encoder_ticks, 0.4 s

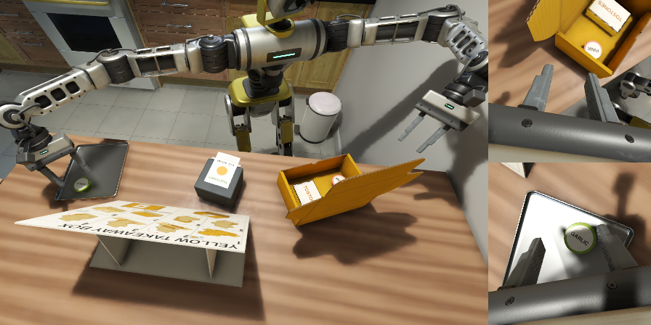R joints 95 96 -85 51 -80 91 -66, 286 -711 87, 29 12 -95, 37 -93 -1, 65. L joints 118 58 -105 92 -56 67 -33, 508 213 206, 26 -53 -81, -90 -43 0, 40. Torso joints 354. Base. Camera 725 -311 660, -51 15 -85, 27 96 1
3133,3140,1083,2631,1137,3082,1299,65,3393,2706,853,3095,1412,2815,1668,40,354,0,0,2048

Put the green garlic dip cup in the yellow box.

3128,3125,1090,2585,1127,3082,1278,65,3393,2705,853,3095,1413,2815,1668,40,354,0,0,2048
